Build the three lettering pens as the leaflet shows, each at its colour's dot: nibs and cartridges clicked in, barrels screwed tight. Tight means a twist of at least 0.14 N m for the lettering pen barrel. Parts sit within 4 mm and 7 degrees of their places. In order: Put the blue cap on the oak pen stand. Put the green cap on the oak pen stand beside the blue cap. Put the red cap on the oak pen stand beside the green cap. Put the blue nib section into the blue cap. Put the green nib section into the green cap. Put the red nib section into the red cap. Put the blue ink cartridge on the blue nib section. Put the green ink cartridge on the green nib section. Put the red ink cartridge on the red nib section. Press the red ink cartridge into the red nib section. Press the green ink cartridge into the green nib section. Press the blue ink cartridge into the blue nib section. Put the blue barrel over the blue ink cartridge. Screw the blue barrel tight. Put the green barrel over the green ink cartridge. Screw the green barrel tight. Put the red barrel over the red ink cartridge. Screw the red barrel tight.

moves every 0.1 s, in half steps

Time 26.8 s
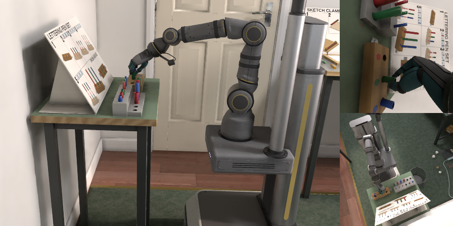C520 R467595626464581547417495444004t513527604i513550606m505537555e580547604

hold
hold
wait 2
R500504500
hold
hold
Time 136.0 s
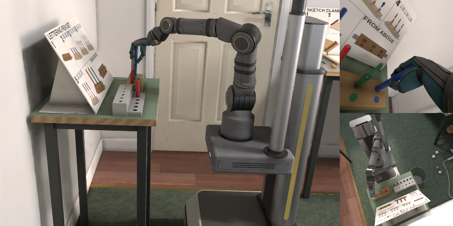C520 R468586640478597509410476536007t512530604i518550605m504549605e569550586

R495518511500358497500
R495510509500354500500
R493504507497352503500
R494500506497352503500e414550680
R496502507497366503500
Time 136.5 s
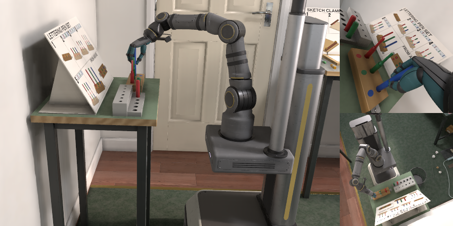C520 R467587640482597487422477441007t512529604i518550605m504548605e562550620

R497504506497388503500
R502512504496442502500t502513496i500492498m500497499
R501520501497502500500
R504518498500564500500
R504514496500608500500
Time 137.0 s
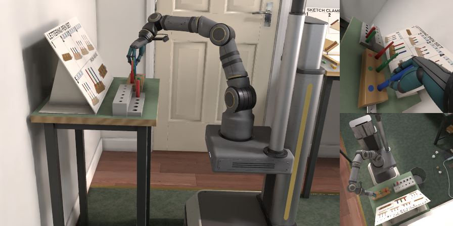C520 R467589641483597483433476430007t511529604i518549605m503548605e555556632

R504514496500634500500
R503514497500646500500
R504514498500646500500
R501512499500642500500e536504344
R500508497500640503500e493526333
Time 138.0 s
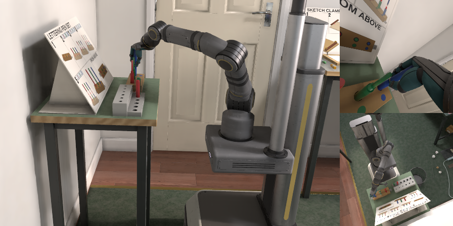C520 R467589640486597520446476581007t511530604i519550605m503549606e555562568

R502488504500448500500
R503486506500400500500
R502494507500372500500e606410673
R499510510501364499500
R495516511500360500500
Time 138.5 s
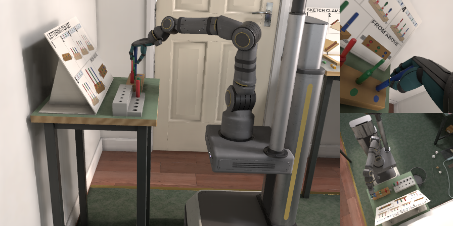C520 R468587640478597506406477524007t511530604i519550606m503549606e570549591

R495512509500356500500
R493504507499352501500
R494500506497352503500
R496500507497362503500e409566671
R497502506497382503500
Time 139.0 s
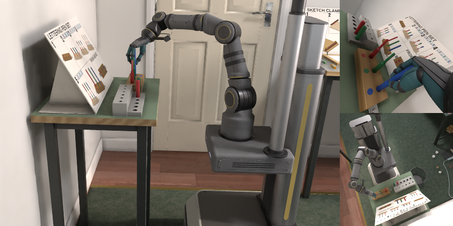C520 R466588640484597484430477432007t511529604i519549605m503549606e559552625

R500502506497412503500
R502502504497450500500
hold
hold
R501500499500498500500t502511496i499494497m500497498
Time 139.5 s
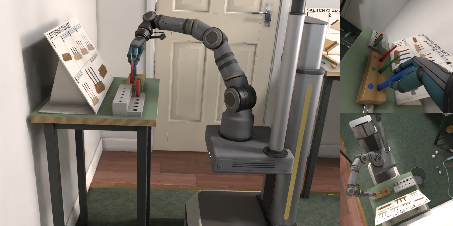C520 R467588641489597479454476415007t511529604i519549605m503549606e549561637

R500500500
hold
Rt502510497
hold
hold
R500512497499526501500
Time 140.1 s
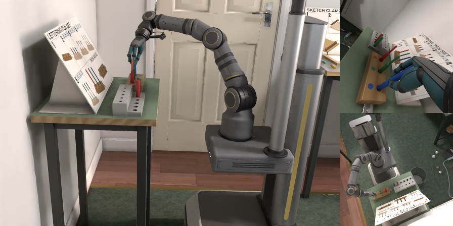C520 R467588641489597479454476415007t511529604i518550605m503549605e549562638

R501520496499554501500
R504520496500594500500
R504516496500620500500
R503514497501640499500t503513496i499492498
R503514497500646500500
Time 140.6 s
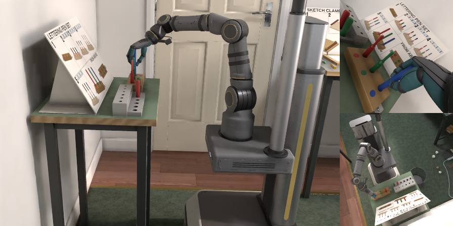C520 R467589640478597492409477467007t510530604i518550605m503549605e564549617

R503514497500644500500
R501512496499640501500i499492497e524510344
R497508494500638503500e477538327
R494510494501640501500e419576307
R491514497503628500500e385600325
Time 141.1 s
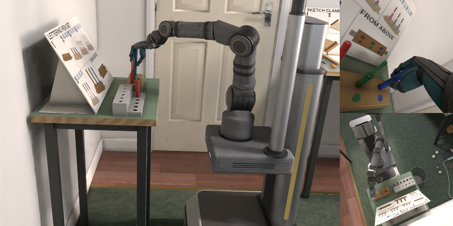C520 R468588640480597514423476559007t511531604i518550605m503550605e567552582

R492518500501608499500
R494508503501552499500
R497494503501492499500
R502486504501430499500
R503486506500390500500
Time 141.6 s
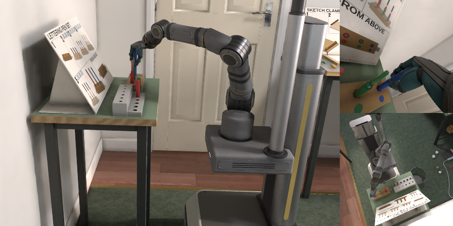C520 R467587640483597517430476567007t511530604i518550605m503549605e558559571

R503498508500368500500e599414680
R499514510500360497500e550446680
R495518511501358499500
R492510509500354500500
R493504507497352503500
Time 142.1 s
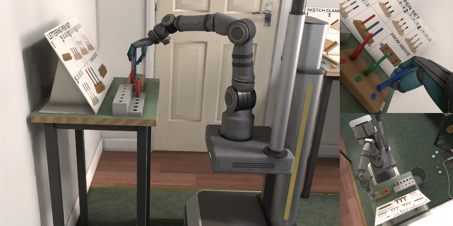C520 R467587640478597496405478479007t511530604i518550605m503549605e569547606

R494502506497350503500
R496504507497366503500
R497508506497388503500
R499516504499442501500
R500522500499502501500
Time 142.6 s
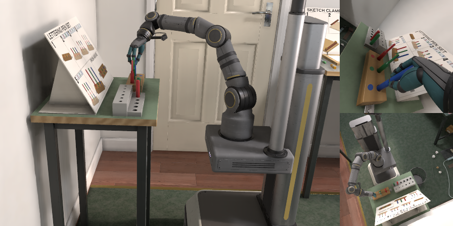C520 R467588641487597480447476419007t511530604i518550605m503549605e552558634

R503520497500564500500
R504516496499608499500
R503516497499632499500
R503516497500644500500
R503516497500644500500e564484337
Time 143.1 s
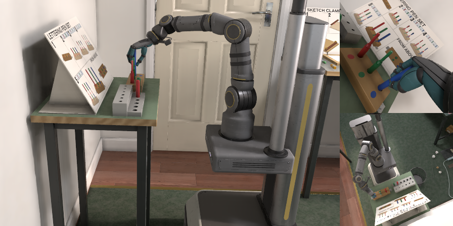C520 R467589640477597495405477481007t510530604i518550605m503549605e566548612

R501514496500642500500e536504344
R498510496500640503500e493528333
R494510494501640501500e436564309
R493514496501632501500
R493518499501616499500
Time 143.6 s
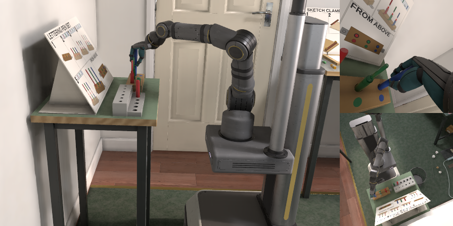C520 R467589640482597516431476568007t510530604i518550605m503550605e563555577

R493512502501572499500
R496498504501512499500
R499490504501450499500
R503488506500400500500
R503494506500374500500e609408673
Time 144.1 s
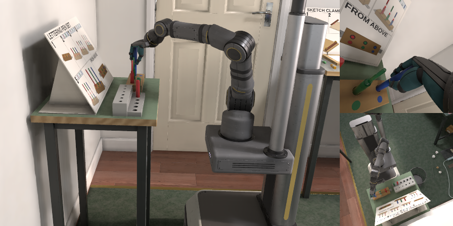C520 R468586640481597514422476558007t511530604i518550605m503549605e562556575

R499508510500364500500
R495516511500362500500
R493514510500360500500
R493506507499354501500
R494502506499352501500e422538677
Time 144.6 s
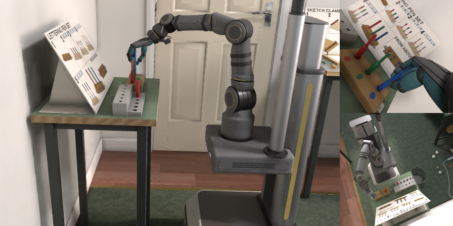C520 R467588640479597492408478467007t511530604i518550605m503549605e567548610

R496502507497358503500
R497504506497378503500
R499506507497408503500
R500506503499446501500
hold
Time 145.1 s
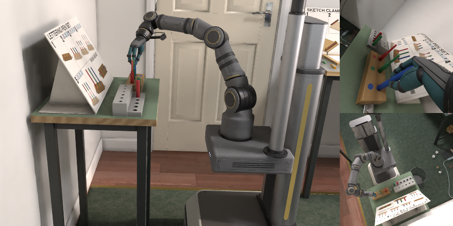C520 R467588641488597480452476415007t511530604i518550605m503549605e550560637

R500502500
Rt502509497i499494497m501498499
Ri499494498
hold
Rt502509497
R501510499500520500500
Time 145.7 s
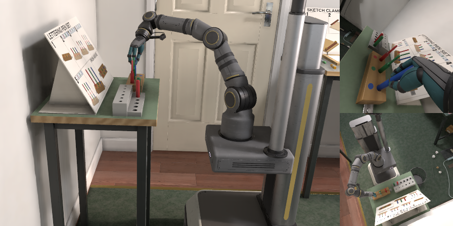C520 R467588641488597479454476415008t511529604i518550605m504549605e549561637

R500518497500546500500
R504520496500584500500
R504516496500614500500t502510497i499493497
R503516497500636500500t502512496i499492497m500497499
R501516499499646499500t503513496
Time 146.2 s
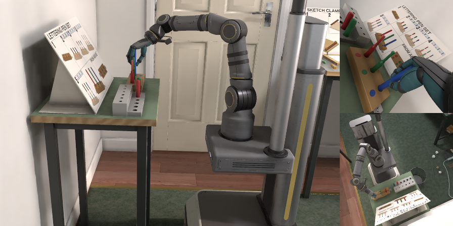C520 R467589640478597491410476463007t510529604i518549605m504549605e563549619

R501516499500644500500
R501514499499638501500e532506348
R500510494500634503500i499491497e493528336
R497510494501638501500e434564311
R493514496503632500500e394594316
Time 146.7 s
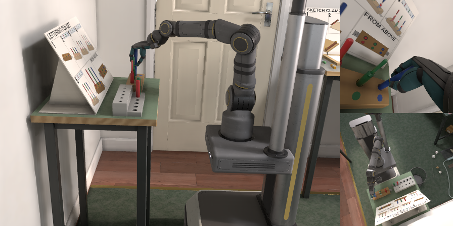C520 R468588640480597512420476555007t511530604i518550605m503550606e568551585

R492518500501616499500
R493512502
R497500503501510499500
R500490503501448499500
R503488506500400500500
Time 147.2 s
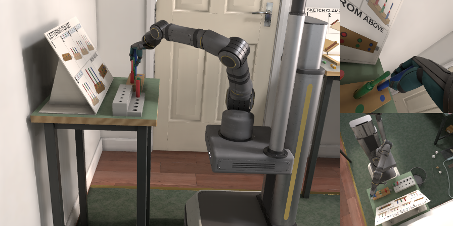C520 R467587640484597518434476571007t511530604i517550605m503550606e557560570

R503494508500374500500e608408674
R500510511499366499500e567438679
R495518511501364499500
R493512510500360500500
R493504507500354503500
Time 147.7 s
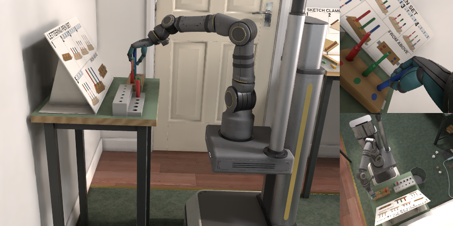C520 R467588641478597497403478487007t511530604i517550605m503550606e569547603

R494500506497350503500
R497502506497358503500
R497506506497378503500
R499512504499418501500
R500518503497478500500
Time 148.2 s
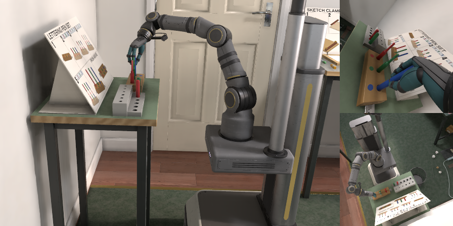C520 R466589641487597480447476419007t511529604i517550605m503549605e552558634

R501520499497540500500
R503518497499592499500
R504518496500626500500
R503518497501642499500
R504518498500646500500
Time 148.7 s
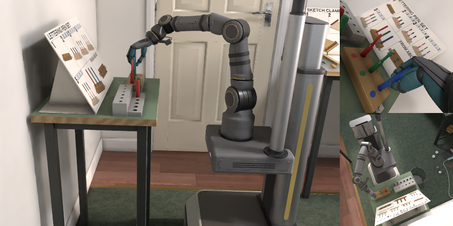C520 R467589640477597494407477473007t510529604i517549605m503549605e565548615

R501516499500640500500e548494345
R501514496499636501500i500492497m500495498e515514345
R498510496500636503500e463544321
R494514494501638501500e410582307
R493518499503626500500
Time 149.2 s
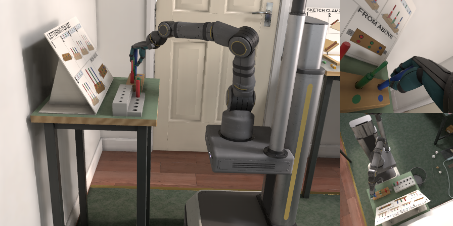C520 R468589640481597515425476562007t511530604i518550605m503549606e566552581

R492518500501600499500
R496506504501542499500
R499494504499480499500
R503490506500422500500
R503490506500384500500e613404654
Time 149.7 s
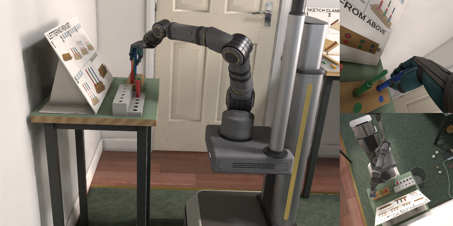C520 R467587640482597516428476565007t510530604i518550605m503549606e560557573

R502502507500368500500e589422679
R497514511500366497500
R495516511500364500500
R495510509500358500500
R494502506497352503500
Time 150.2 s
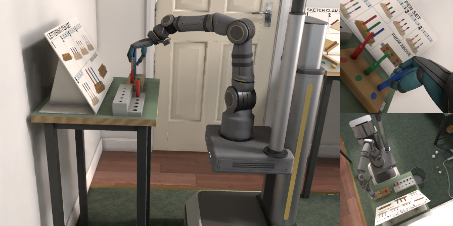C520 R467588641478597495405478476007t511530604i518550605m503549606e568547607

R494498506497352503500e414554680
R497500506497368503500
R499502507497392503500
R500504506499428501500
hold
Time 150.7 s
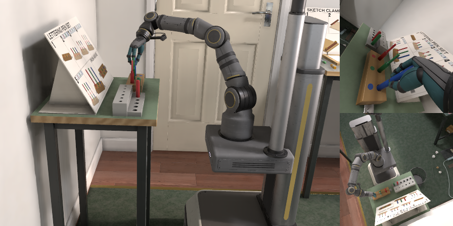C520 R466589641488597480451476416007t511529604i518549605m503548605e551560636

hold
hold
hold
hold
R501510499500526500500
R503518497500554500500t503516494i499491497
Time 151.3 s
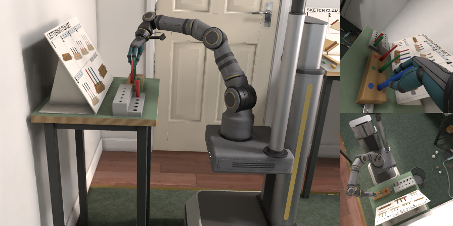C520 R466589641488597479452476416007t511529604i518549605m503548605e550561637

R506522494500592500500t503517493i499490496
R504524496500620500500m501495497
R503524497499640499500
R503524500499646499500t506516494
R503524500500644500500e554490339
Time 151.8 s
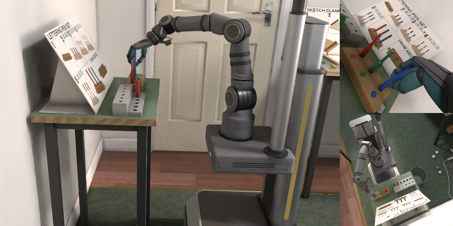C520 R467589640477597494406476477006t508531603i519548605m503550605e567547610

R501522499500636500500e524510347
R498518496501636501500e480536329
R496518496500638500500e422574307
R493524499501630499500e387602320
R492524500501612499500
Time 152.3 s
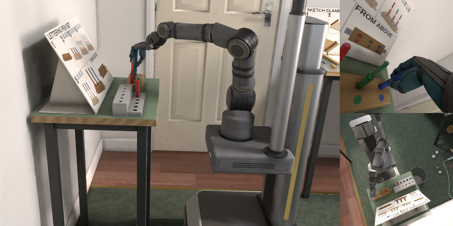C520 R468589640481597515427476564006t510531603i519549605m504550605e562556575

R494516503501578499500
R496506504
R497498506500500497500
R500492506500462497500
R503488506500422500500
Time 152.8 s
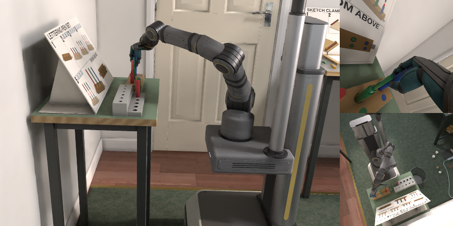C520 R467588640487597520446476581006t511530604i519548604m504550605e553563567

R504488507501388501500e618398640
R503498508500368500500e606410678
R500512511501360499500e560440684
R496518510500358497500t502516494
R493516510500356500500
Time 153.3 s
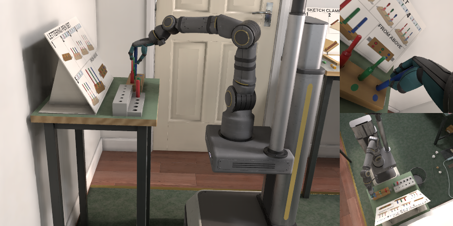C520 R468587640477597503403477510006t511530604i519548605m503550606e570547598

R493508507499352501500
R493504507497350503500
R496504507497364503500e407570671
R497508506497386503500
R499516504497436503500
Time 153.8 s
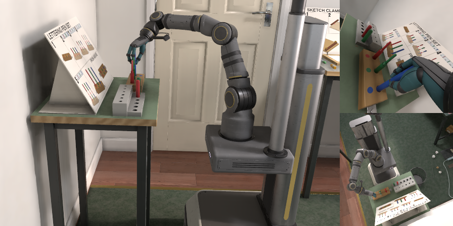C520 R467587641485597482438477425006t511530604i518548604m503550606e555556632

R499524501499494501500
R500526497499554501500
R501526496500600500500
R503528497499628499500
R501528499499640499500
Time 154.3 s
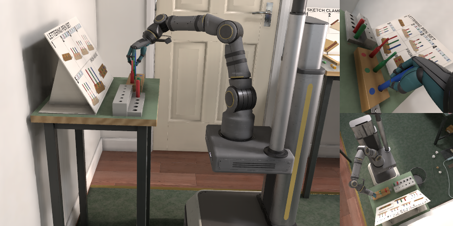C520 R467589640479597487418476449006t508530603i518546604m504550606e563550621

R501528501499642499500
R500526500500638500500e540500345
R500522497500636500500e506520340
R497520497501636501500e454552316
R494524497501630499500
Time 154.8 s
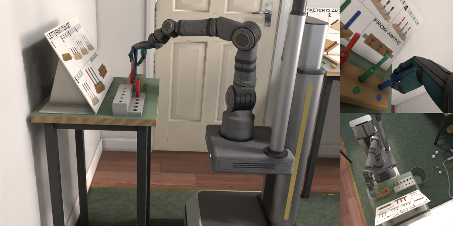C520 R468589640477597509412476540005t507531603i519547604m504552606e569550587

R493528502501614499500
R494528503500588497500
R496528504500552497500
hold
hold
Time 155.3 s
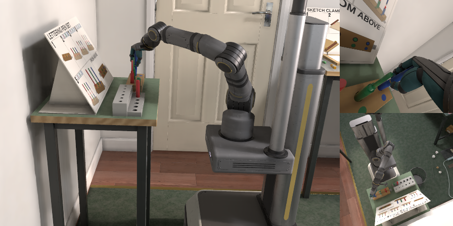C520 R467589640485597521447475581006t507531603i519548604m504551606e553564566

hold
hold
R499520504
R499512504500502497500t505512497i499494498m500494498
R499506504t502504499i500498499m500498499
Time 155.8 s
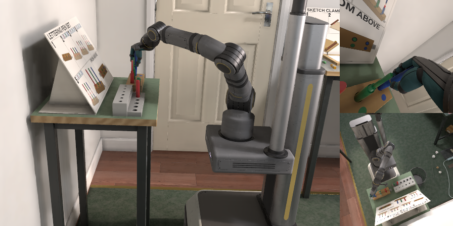C520 R467589640486597521447475581006t508530603i519548604m503551606e553564566

R499500504t499500500i500501500m500501500
R499498504t499499500i500501500m500502500
R499496501t500499500i500502500m500502500
R499494501500496500500t500499499i500502500m500503500
R499492501500492500500t501495500i500506500m500506500
